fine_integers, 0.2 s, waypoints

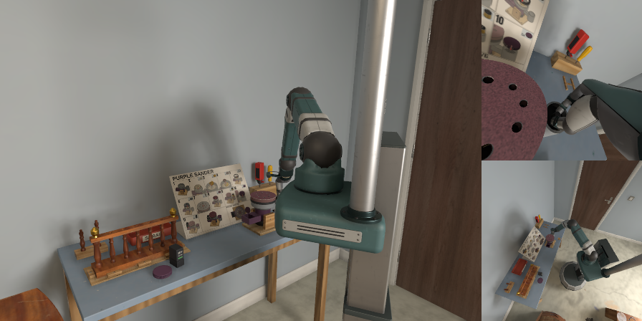R 318 -574 129, 1 4 -100, 35 -94 -3, 2, tips 16 35 124, 16 58 125, 6 45 62. Base. Camera -46 893 684, 35 -91 -23, -93 -37 0
31764,-57439,12869,-30525,-5549,-289,196,1566,3477,12393,1610,5831,12516,647,4516,6248,0,0,0

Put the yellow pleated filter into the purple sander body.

31768,-57452,12456,-30540,-5561,-314,0,1723,4655,12003,1792,4672,12134,645,4515,6235,-2,0,-1
